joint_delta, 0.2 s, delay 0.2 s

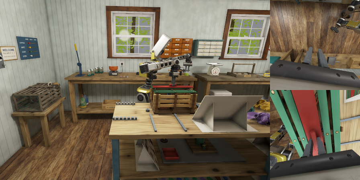R joints 111 74 -95 118 -77 101 14, 357 -318 1072, 0 0 -100, 51 -86 0, 15. L joints 128 83 -109 105 -81 106 -48, 360 430 1092, 0 0 -100, -94 -33 0, 19. Torso joints 434. Base. Camera 663 -1672 1403, -45 85 -28, 88 47 1

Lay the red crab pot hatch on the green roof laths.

R489504496506490488498485 B500500500
